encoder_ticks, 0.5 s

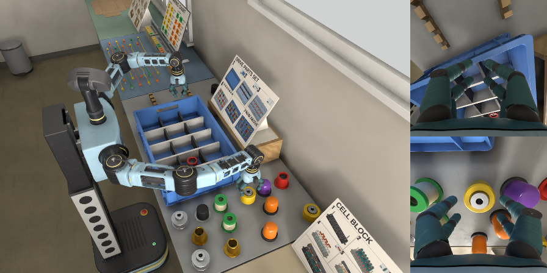R joints 94 42 -101 53 97 -86 10, 597 -375 87, 0 0 -100, 100 -1 0, 71, tips 19 -44 131, 19 43 131, -19 43 131, -19 -43 131. L joints 111 56 -102 90 -78 95 8, 507 304 190, 0 0 -100, 90 -43 0, 19, tips 19 17 131, 19 -18 131, -19 -17 131, -19 18 131. Torso joints 630. Base. Camera 97 -1089 1241, 27 67 -69, 92 -39 -1
3120,2530,903,2652,3152,1074,2167,71,19,-44,131,19,43,131,-19,43,131,-19,-43,131,3316,2684,882,3075,1159,3132,2142,19,19,17,131,19,-18,131,-19,-17,131,-19,18,131,630,0,0,2048

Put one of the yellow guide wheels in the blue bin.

3064,2519,908,2631,3141,1123,2160,79,19,-47,131,19,48,131,-19,47,131,-19,-48,131,3317,2685,882,3075,1159,3132,2142,19,19,17,131,19,-18,131,-19,-17,131,-19,18,131,630,0,0,2048
